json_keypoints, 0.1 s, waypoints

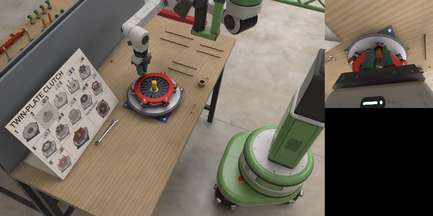R 729 145 110, 0 0 -100, -28 -96 0, 23. Base. Camera 165 1132 1250, 26 -56 -79, -91 -42 0
{"arm": {"points": [729.1, 145.4, 229.7, 735.2, 165.5, 109.6, 723.2, 124.3, 109.8]}, "base": [0.0, 0.0, 0.000]}

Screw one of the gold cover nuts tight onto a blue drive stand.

{"arm": {"points": [728.2, 145.6, 230.4, 719.4, 164.8, 110.4, 737.4, 125.8, 110.5]}, "base": [0.0, -0.4, 0.000]}
